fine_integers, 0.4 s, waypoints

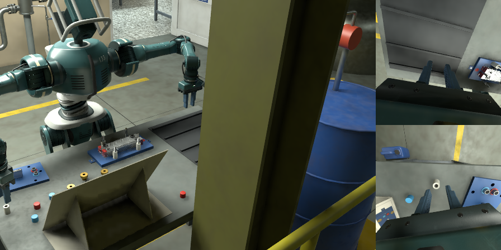R 406 -502 68, 0 0 -100, -97 -26 0, 36. L 358 382 169, -1 0 -100, -1 -100 0, 30. Base. Camera 1640 -743 1041, -65 57 -50, 63 77 6
40605,-50233,6829,24916,-19133,-33,3616,35807,38202,16863,31396,-165,-103,3007,0,0,0

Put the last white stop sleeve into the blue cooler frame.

41188,-50206,2066,24855,-19228,-15,3617,35817,38198,16853,31400,-161,-106,3007,16,-1,-1
